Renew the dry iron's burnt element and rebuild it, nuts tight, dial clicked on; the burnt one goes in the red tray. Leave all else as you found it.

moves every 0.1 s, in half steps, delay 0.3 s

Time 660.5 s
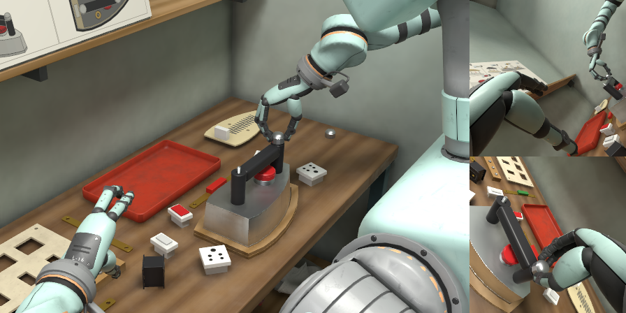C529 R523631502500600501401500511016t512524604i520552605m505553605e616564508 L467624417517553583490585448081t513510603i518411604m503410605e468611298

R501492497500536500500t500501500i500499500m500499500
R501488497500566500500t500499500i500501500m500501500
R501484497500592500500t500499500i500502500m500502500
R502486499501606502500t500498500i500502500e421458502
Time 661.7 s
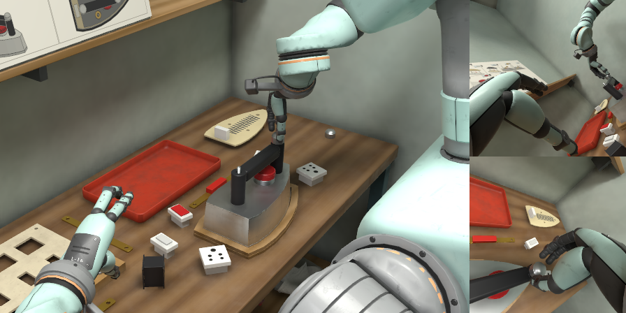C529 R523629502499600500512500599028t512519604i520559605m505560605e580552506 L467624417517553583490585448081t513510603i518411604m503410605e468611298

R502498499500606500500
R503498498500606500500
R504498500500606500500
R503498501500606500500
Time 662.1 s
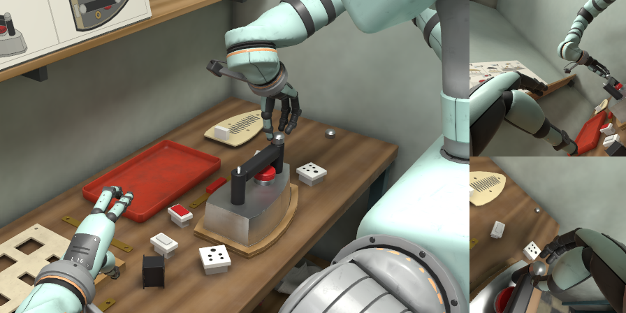C529 R523629502499600500581500558029t512519604i520560605m505560605e568556505 L467624417517553583490585448081t513510603i518411604m503410605e468611298

R503498501500606500500
R503498501498606501500
R504498500498606501500
R504498500498606501500
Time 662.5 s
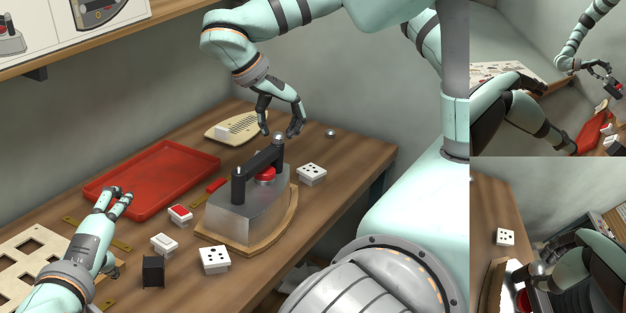C529 R523629502500600501598501480029t512519604i520560605m505560605e569564509 L467624416517553583490585448081t513510603i518411604m503410605e468611298

R503498501501606502500
R503498501501606502500e572522516
R504500500499606503500
R503504498499606503500
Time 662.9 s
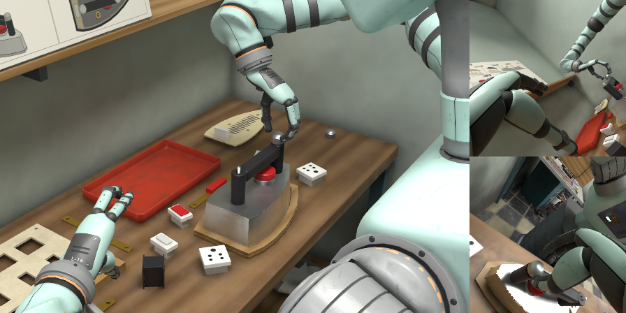C529 R523629502500600501553501415029t512519604i520560605m505560605e581574514 L467624417517553583490585448081t513510603i518411604m503410605e468611298

R502508499499600503500
R502504499498562504500
R501500497499520503500
hold
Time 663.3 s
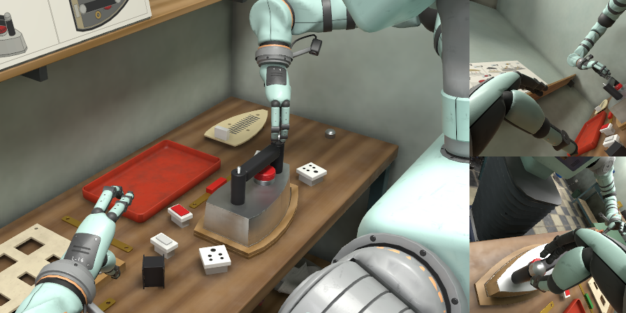C529 R523630502501600501476501403029t512519604i520560605m505560605e599576515 L467624417517553583490585448081t513510603i518411604m503410605e468611298

hold
hold
hold
hold
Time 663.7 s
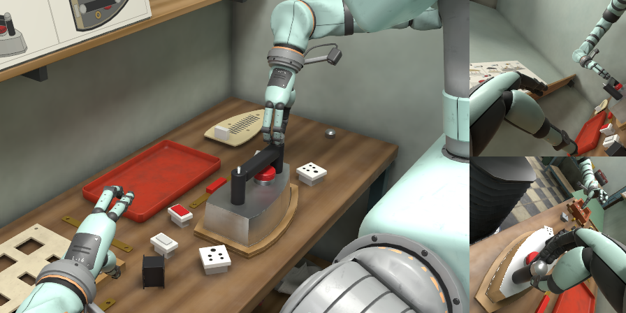C529 R523631502500600500459500409029t512519604i521560605m505560605e601576515 L467624417517553583490585448081t513510603i518411604m503410605e468611298

R503496498
hold
hold
hold
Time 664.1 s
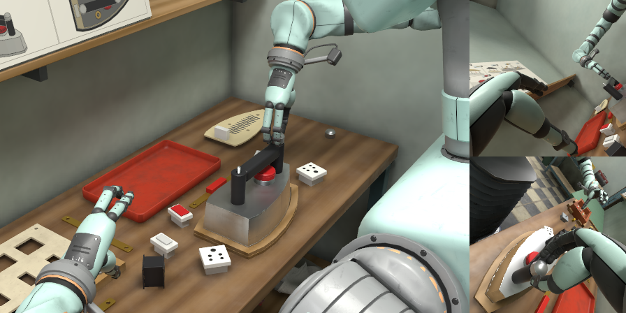C529 R523630502500600500459500409029t512519604i521560605m505560605e602576515 L467624417517553583490585448081t513510603i518411604m503410605e468611298

R502498499t500505500i499495500m500495500
R502498499500496500500
R502498499500492500500i500495500
R502498499500486500500t500499500i500495500m500495500
R501498497500474500500t501502500i500499500m500499500
R501498497500456500500t501507498i499497499m500498499
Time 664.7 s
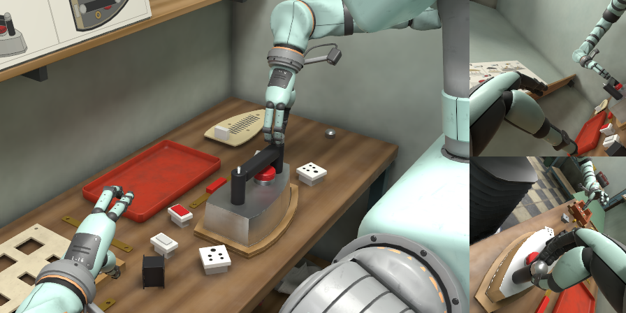C529 R523631502500600500462500408021t512522604i520556605m505556605e601576515 L467624417517553583490585448081t513510603i518411604m503410605e468611298

R502498499500426500500t501514496i499495498m500496498e433498502
R502496499500400500500t501516495i499493497m500494497
R499496498502388499500t500514496i499494498
R500496496502384499500t499514496i499494498m499493497
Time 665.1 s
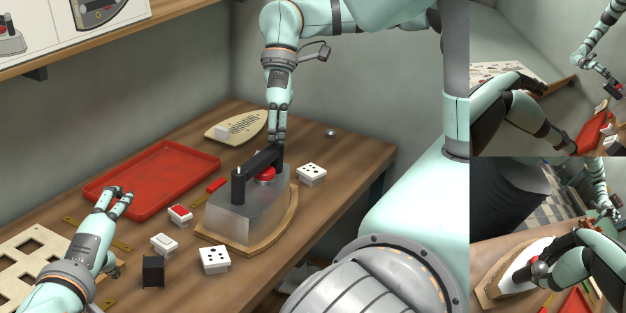C529 R524631502500600500496500400018t514524604i519553605m505554605e592576516 L467624417517553583490585448081t513510603i518411604m503410605e468611298

R500494496502384499500e420462475
R500494496502384499500
R501494494502384499500m500494498
R501494494502386499500
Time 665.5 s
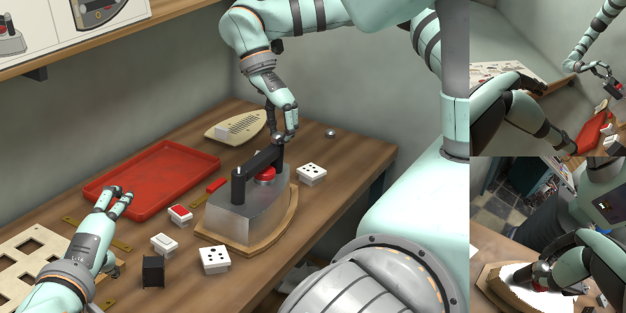C529 R523631502499600500573500432016t515525604i519553604m505553604e575571513 L467624417517553583490585448081t513510603i518411604m503410605e468611298

R501494494503386501500t497513496
R502494496503384501500
R502494496502384499500
R502496496502384499500
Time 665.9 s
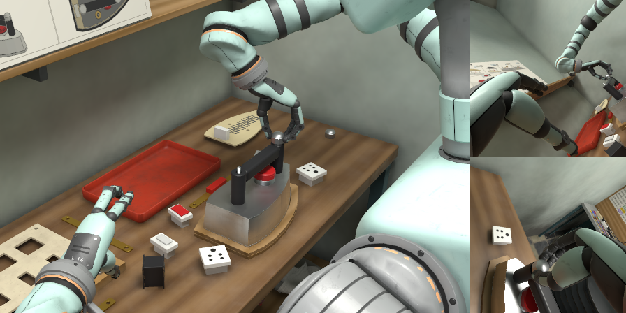C529 R523631502499600500599501512016t515525604i519553605m505554604e567561507 L467624417517553583490585448081t513510603i518411604m503410605e468611298

R502494496500384500500
R503494498500384500500t496513496
R503496498500384500500
R503494498500386500500
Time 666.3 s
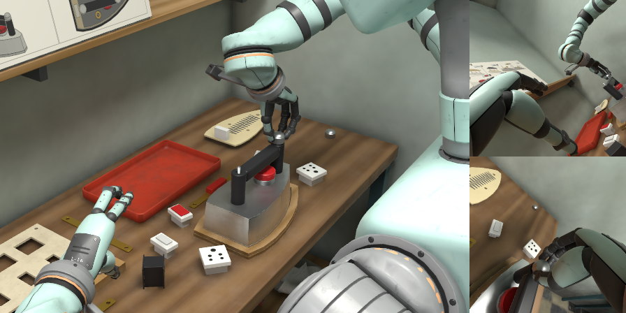C529 R523631502500600500555500584016t514525604i519553605m505554605e573554505 L467624417517553583490585448081t513510603i518411604m503410605e468611298

R503494498498386501500
R503496498498384501500
R503496498499384503500
R503494498499384503500
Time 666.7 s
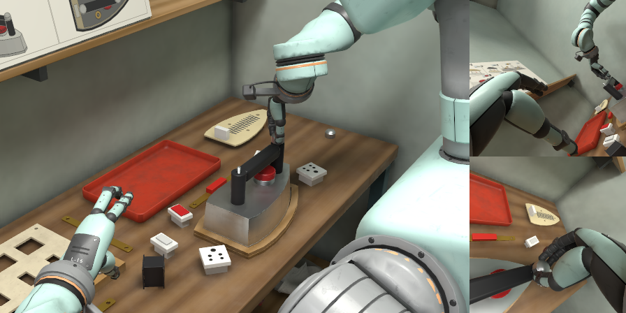C529 R523631502501600500472500596016t512525604i519553605m505554605e591555508 L467624416517553583490585448081t513510603i518411604m503410605e468611298

R504496500498386501500e583530493
R504496500498394501500
R502494499499432503500
R500494500499474506500i500495499m500491497
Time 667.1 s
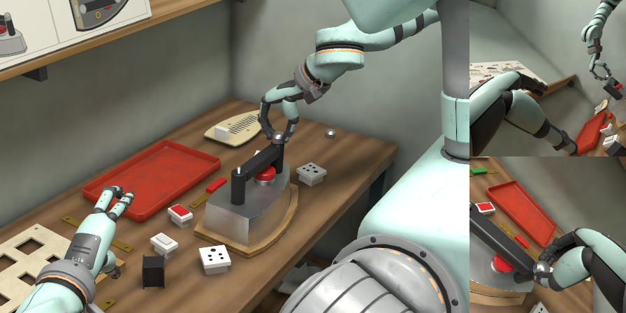C529 R523631501502600500409501540016t511525604i519553604m505555605e613563509 L467624417517553583490585448081t513510603i518411604m503410605e468611298

hold
R500494500
R500494500500502500500t500511497i499496499m500494498
R502494499500514500500t500504499i500499500m500498499
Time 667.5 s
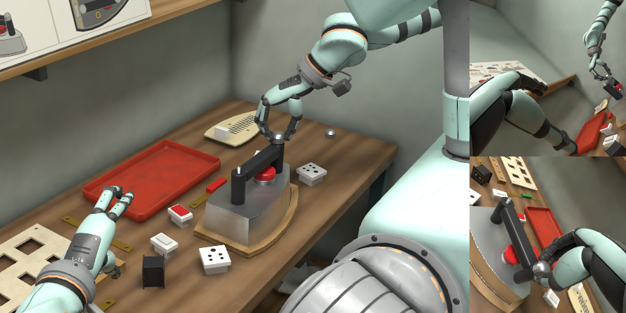C529 R523631502500600500401500511016t511525604i520552605m505554605e617564508 L467624417517553583490585448081t513510603i518411604m503410605e468611298

R502492499500532500500t500499500i500501500m500501500
R502488499500562500500i500501500m500501500
R502486499500592500500t500498500i500502500m500501500
R502488499500606500500t500498500i500502500m500502500e422460504
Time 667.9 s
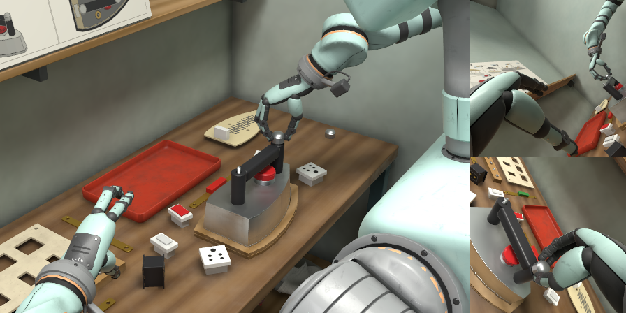C529 R523630502500600500403500523018t511524604i520553605m505555605e616564508 L467624417517553583490585448081t513510603i518411604m503410605e468611298

R501494497501608502500t500496500i500504500m500503500e397452498
R501496497502608499500i500504500m500503500
R502498499502608499500t501497500i500504500
R502498499502606499500m500502500
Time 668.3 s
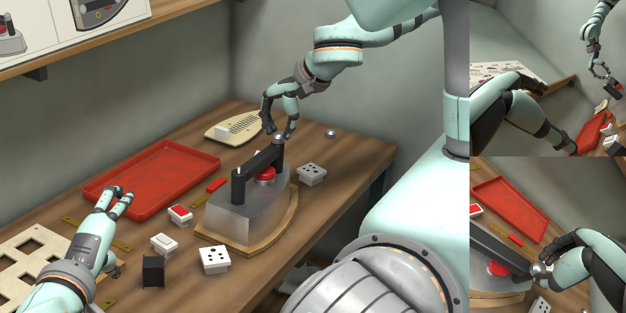C529 R523629502499600499444500583022t511522604i520556605m505558605e602557509 L467624417517553583490585448081t513510603i518411604m503410605e468611298

R503498498501606497500m500501500
R503498498499608498500t501499500
R503498498500608500500
R503498498499608498500
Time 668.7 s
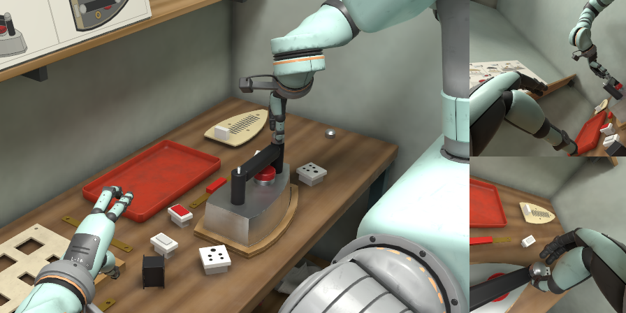C529 R523629502499600500521500598028t512519604i520559605m505560605e580552506 L467624417517553583490585448081t513510603i518411604m503410605e468611298

R502498499499606498500
R502498499500606500500
R503498501500606500500
R504498500500606500500
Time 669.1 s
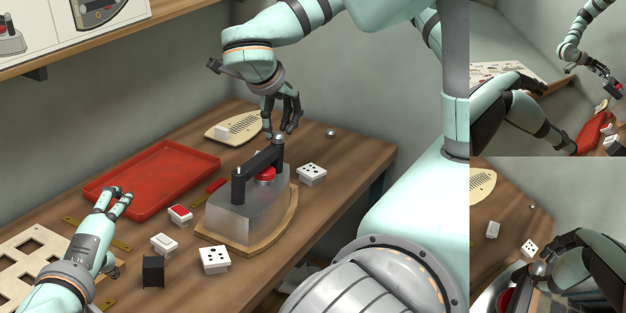C529 R523628502500600500586500551029t513518604i520560605m505560605e569556505 L467624416517553583490585448081t513510603i518411604m503410605e468611298

R504498500498604501500
R503498501498604501500
R503500501500606500500
R503500501500606500500
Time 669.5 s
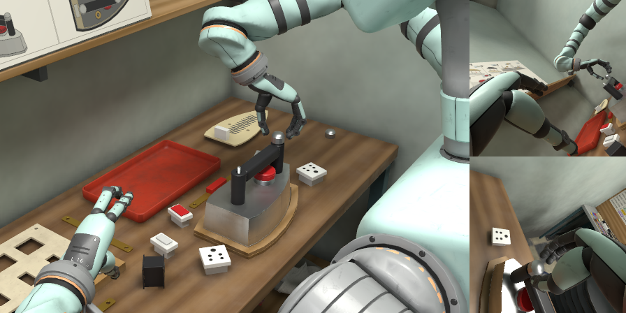C529 R523628501500600500596500473029t513518604i520560605m505560605e569564509 L467624417517553583490585448081t513510603i518411604m503410605e468611298

R503498501499606503500e566532522
R504496500499608503500
R504498500499608503500
R503504501499606503500
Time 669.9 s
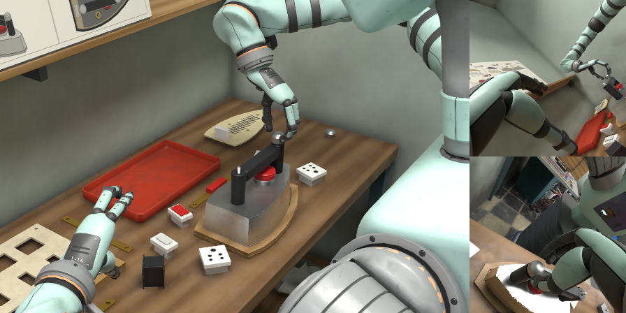C529 R523629502500600501547500411029t513518604i520560605m505560605e580573514 L467624417517553583490585448081t513510603i518411604m503410605e468611298

R502508499499602503500
R501506497499566503500
R501500497499524503500
hold
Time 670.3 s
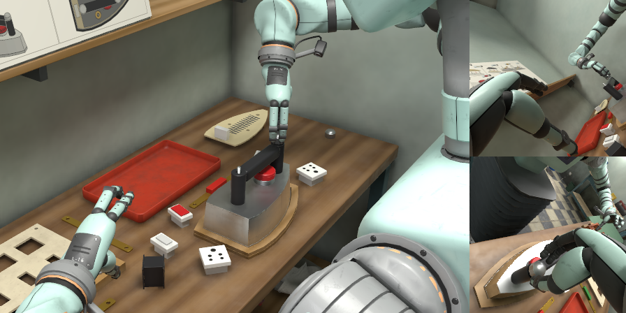C529 R523630502501600501469501405029t513518604i520560605m505560605e599576515 L467624417517553583490585448081t513510603i518411604m503410605e468611298

R502498499
Rt500502500i500498500m500498500
Rt500505500i500495500m500495500
R502498499500496500500m500495500
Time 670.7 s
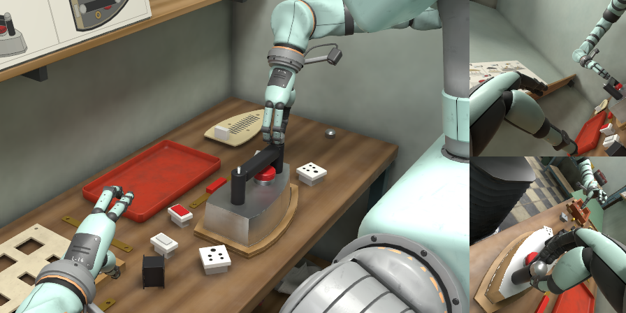C529 R523630502500600500458500409029t513518604i520560605m505560605e602576515 L467624417517553583490585448081t513510603i518411604m503410605e468611298

R502498499500490500500t500504500i500495500m500495500
R502498499500486500500t500499500i500499500m500499500
R501498497500474500500t500504499i499499500m500499499
R501498497500458500500t501510498i499497499m500496498e460500504
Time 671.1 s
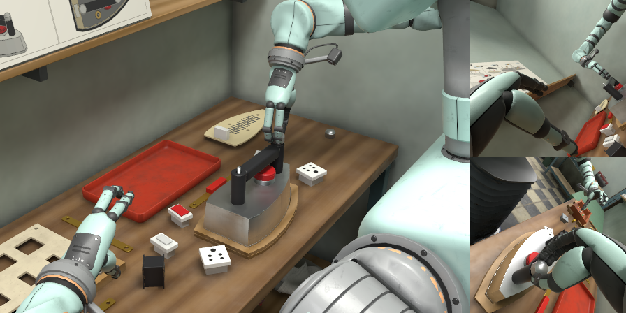C529 R523630502500600500462500408021t513522604i520555605m505555605e601576515 L467624417517553583490585448081t513510603i518411604m503410605e468611298

R502498499503430501500t501516496i499494498m500493497
R502498499503402501500i499494498m500494498
R501496497502388499500t500515495i499493498m500492497
R500496496502384499500e404474483
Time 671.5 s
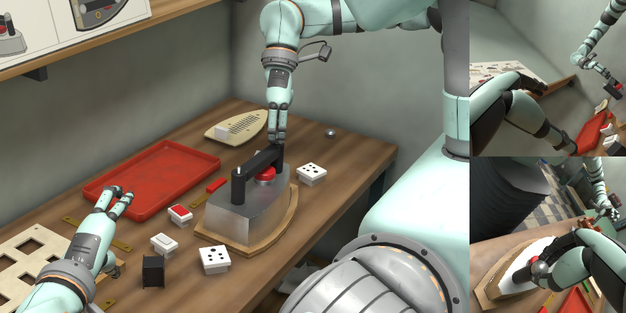C529 R524631502499600500495500400017t514524604i520553605m505554605e593576516 L467624417517553583490585448081t513510603i518411604m503410605e468610298

R500496496502384499500
R501496497502386499500t498514496
R501496497502386499500
R501496497503384498500
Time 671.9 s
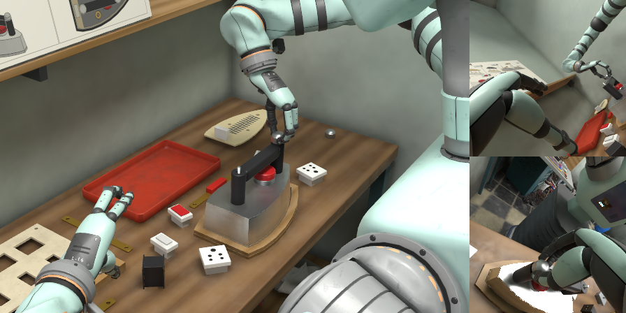C529 R523631502499600500572501431016t515525604i520553605m506553604e576571513 L467625417517553583490585448081t513510603i518411604m503410605e468611298

R501496497503384498500
R501496497502384499500
R502496496500384500500
R503496498500384500500t496513495
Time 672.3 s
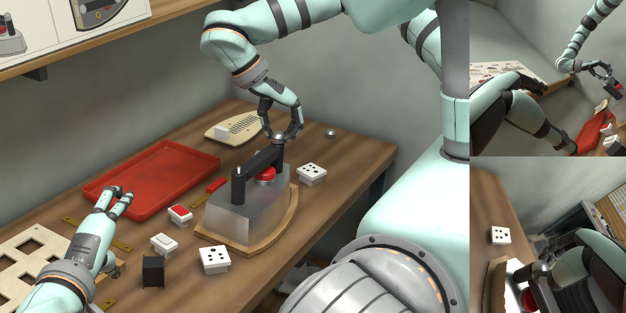C529 R523631502500600500600500510016t515525604i520553605m506553604e567562507 L467624417517553583490585448081t513510603i518411604m503410605e468611298

R502496499501384502500
R503496498501384502500
R503496498500384500500
R503496498500384500500
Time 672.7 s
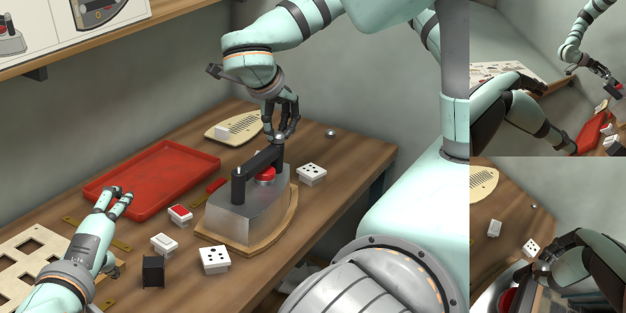C529 R523631502500600500557500582016t514525604i520553605m506554605e573554505 L467624417517553583490585448081t513510603i518411604m503410605e468611298

R503496498500384500500
R503496498500386500500
R503496498499386503500
R503496498498384501500e609538500
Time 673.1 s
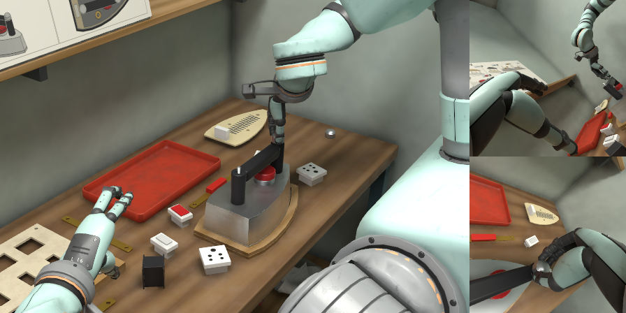C529 R523631502501600500473500596016t513525604i520552605m506554605e591555508 L467624416517553583490585448081t513510603i518411604m503410605e468611298

R503496498498386501500
R503496498498390501500
R502494499499426503500t500514496
R500494500499472506500
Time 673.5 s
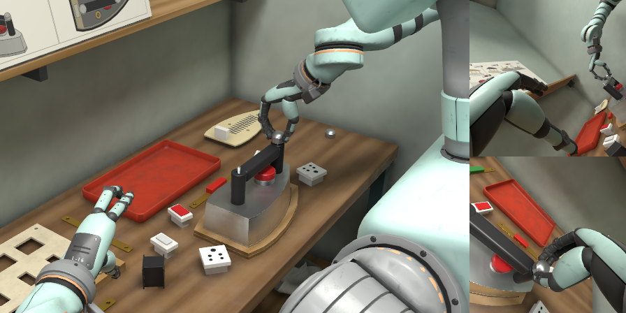C529 R523631502502600500410501543016t512525604i520552605m506554605e613563509 L467624417517553583490585448081t513510603i518411604m503410605e468611298

hold
hold
R502494499500516500500t500512497i500496499m499493498
R502492499500536500500t500505499i500498500m500497499
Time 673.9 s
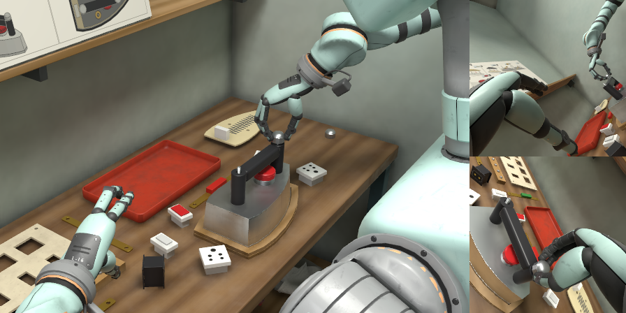C529 R523631502500600501401500511016t512524604i520552605m506554605e617565508 L467624417517553583490585448081t513510603i518411604m503410605e468611298

R502488499500566500500t500499500i500501500m500500499
R502484499500592500500t500499500m500501500e448470504
R502486499500604500500t500498499i499502499m500501499e421456502
R502494499500608500500t500498500i499502500m500502500e397454498
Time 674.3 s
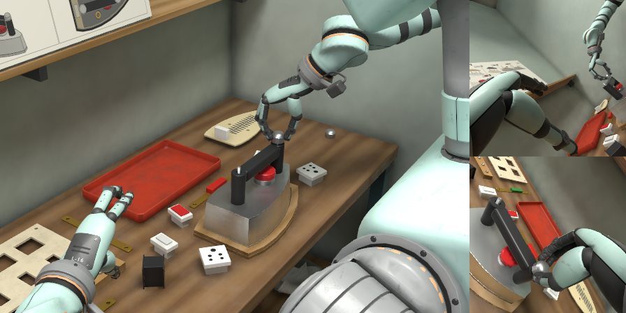C529 R523630502500600500408500538018t512524604i520553605m506555605e615564508 L467624417517553583490585448081t513510603i518411604m503410605e468611298

R502498499500608500500t500496500i500506500m500504500
R501498497502608499500m500504501
R501498497502608499500
R503498498501608497500t501498500
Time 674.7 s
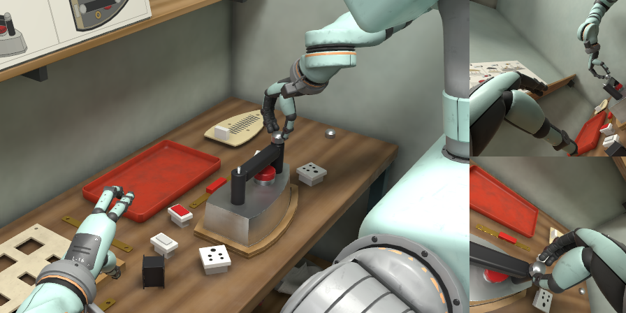C529 R523628502499600499463500593022t512522604i519556605m506557605e596555508 L467624417517553583490585448081t513510603i518411604m503410605e468611298

R503498498499608498500i500501501m500501500
R503498498499606498500
R504498500499606498500
R503498498499606498500
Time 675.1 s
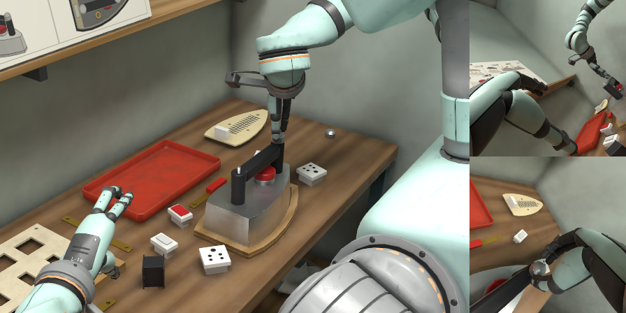C529 R523628502499600500543500590028t513519604i520559605m506560605e576553505 L467624417517553583490585448081t513510603i518411604m503410605e468611298

R503498498500606500500
R503498501500606500500
R503500501498606501500
R503500501498606501500
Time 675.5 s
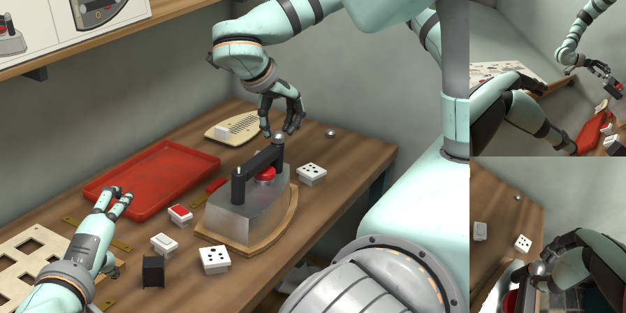C529 R523628502499600501595500531029t513519604i520560606m506560605e568558505 L467624417517553583490585448081t513510603i518411604m503410605e468611298

R503498501500606500500
R504498500500606500500
R504498500498606501500
R503498501499606503500e563530522
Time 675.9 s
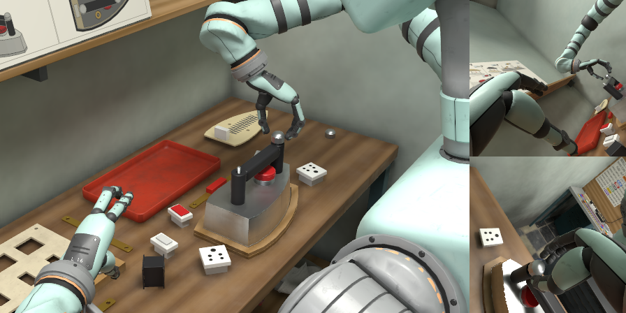C529 R523628502500600501582500443029t513519604i520560606m506560605e571567510 L467624417517553583490585448081t513510603i518411604m503410605e468611298

R503498501499606503500
R503498498499606503500
R502504499499606503500
R502508499499600503500
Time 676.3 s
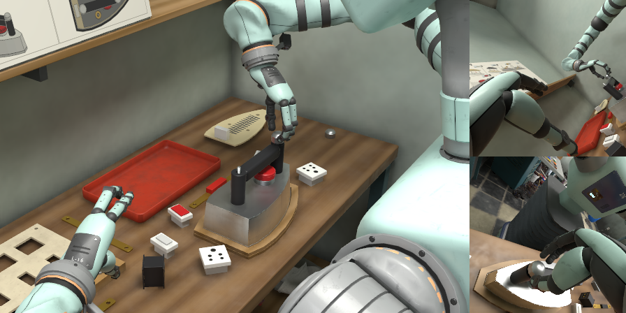C529 R523629502500600501526501403029t513519604i520560606m506560605e585574515 L467624417517553583490585448081t513510603i518411604m503410605e468611298

R502504499499562503500
R502500499499522503500
hold
hold
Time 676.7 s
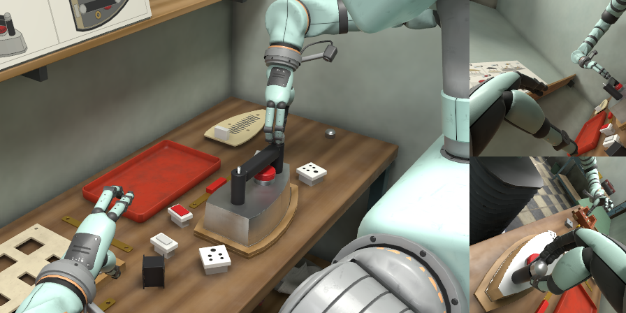C529 R523630502500600500460500408029t513519604i520560606m506560605e601575515 L467624417517553583490585448081t513510603i518411604m503410605e468611298

hold
R503496498
R503496498500498500500t500504501i500494500m500495500
R502498499500496500500
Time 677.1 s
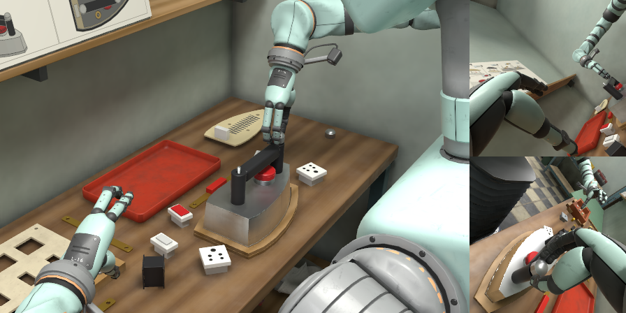C529 R523630502500600500458500409029t513519604i520560606m506560605e602575515 L467624417517553583490585448081t513510603i518411604m503410605e468611298

R501498497500494500500i500494500m500495500
R501498497500490500500t500505500i500496500m500495500
R502498499500480500500t500503499i500498499m500499499
R502498499500466500500t500509497i500496498m500497498
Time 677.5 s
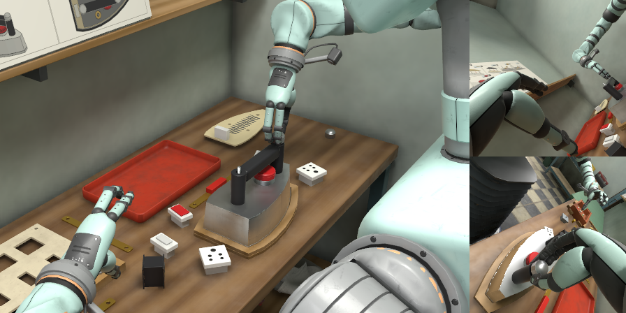C529 R523630502500600500462500408021t513521605i520554606m506555605e601576515 L467624417517553583490585448081t513510603i518411604m503410605e468611298

R502498499502442499500t501513496i499493498m500495498
R501496497503410501500t501515496i499493498m499494498e422494500
R501496497500392500500t500515496i499493498m499494498
R499496498502386499500
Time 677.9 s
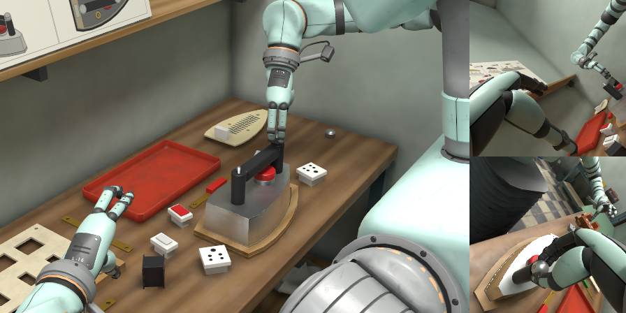C529 R524631502500600500497500400016t514524604i520552605m506554605e595576516 L467624417517553583490585448081t513510603i518411604m503410605e468611298

R500496496502384499500
R500496496502384499500t499513496i499492498
R500496496502384499500e436452467
R501496494502384499500
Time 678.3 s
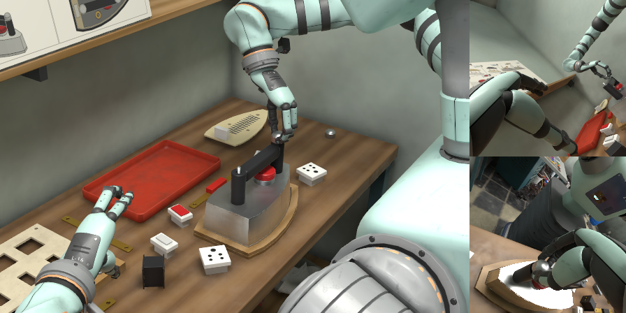C529 R524631502499600500566501424015t515525604i520552605m505553604e577572513 L467624417517553583490585448081t513510603i518411604m503410605e468611298

R502496496502384499500
R501496497502384499500t497514495
R501496497503384501500
R502496496503384501500
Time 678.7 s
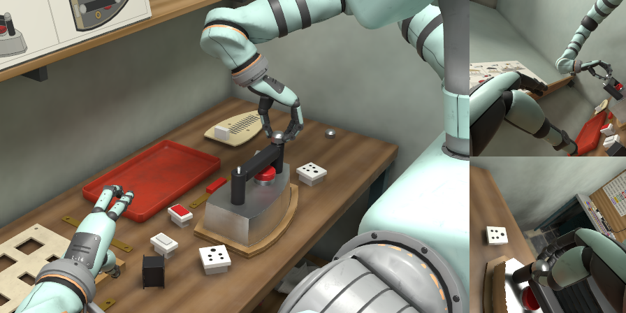C529 R523630502499600500600501501015t515525604i521552605m505553604e568562507 L467624417517553583490585448081t513510603i518411604m503410605e468610298

R502496496500384500500
R503496498500384500500
R503496498500384500500
R503496498500386500500
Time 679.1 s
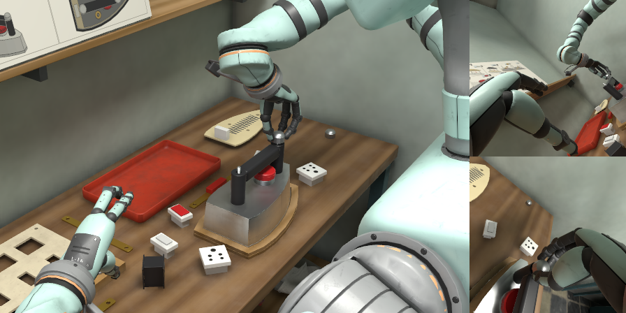C529 R523630502500600500563500577015t513525604i521552605m505554605e571554505 L467624417517553583490585448081t513510603i518411604m503410605e468610298

R503496498500386500500t501512496i498493497m500492497
R503496498500384500500
R504498500498384501500
R504498500498386501500
